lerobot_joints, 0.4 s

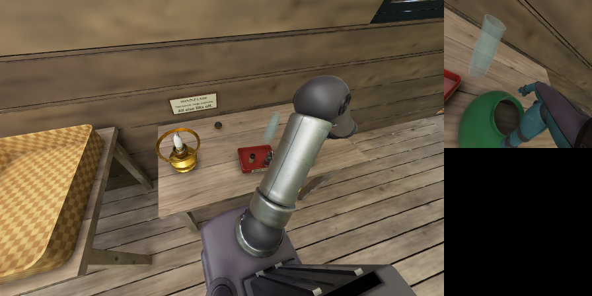R joints 44 38 -28 94 70 44 -93, 377 -453 127, 0 0 -100, 94 -34 0, 96, tips 16 -12 123, 23 106 124, 6 106 125, -10 40 66, -21 39 59. Torso joints 591. Base. Head -17 52. Camera 13 130 730, 59 -18 -79, -29 -96 0
{"j1.pos": 44.1, "j2.pos": 38.0, "j3.pos": -28.2, "j4.pos": 93.7, "j5.pos": 69.6, "j6.pos": 44.3, "j7.pos": -92.7, "grip.pos": 100, "thumb_x.pos": 15.5, "thumb_y.pos": -12.5, "thumb_z.pos": 122.8, "index_x.pos": 23.2, "index_y.pos": 105.6, "index_z.pos": 124.3, "middle_x.pos": 6.0, "middle_y.pos": 106.1, "middle_z.pos": 125.5, "ring_x.pos": -10.1, "ring_y.pos": 40.3, "ring_z.pos": 65.7, "little_x.pos": -21.2, "little_y.pos": 39.3, "little_z.pos": 59.2, "t1.pos": 590.8, "forward.pos": 0.0, "left.pos": 0.0, "turn_left.pos": 0.0, "pan.pos": -17.0, "tilt.pos": 51.9}

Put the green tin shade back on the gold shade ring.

{"j1.pos": 45.5, "j2.pos": 39.9, "j3.pos": -26.5, "j4.pos": 94.4, "j5.pos": 72.3, "j6.pos": 42.7, "j7.pos": -96.2, "grip.pos": 100, "thumb_x.pos": 15.5, "thumb_y.pos": -12.6, "thumb_z.pos": 122.7, "index_x.pos": 22.5, "index_y.pos": 105.0, "index_z.pos": 124.6, "middle_x.pos": 6.3, "middle_y.pos": 106.2, "middle_z.pos": 125.1, "ring_x.pos": -10.2, "ring_y.pos": 40.6, "ring_z.pos": 65.6, "little_x.pos": -21.0, "little_y.pos": 39.7, "little_z.pos": 58.9, "t1.pos": 590.8, "forward.pos": 0.0, "left.pos": 0.0, "turn_left.pos": 0.0, "pan.pos": -16.9, "tilt.pos": 51.8}
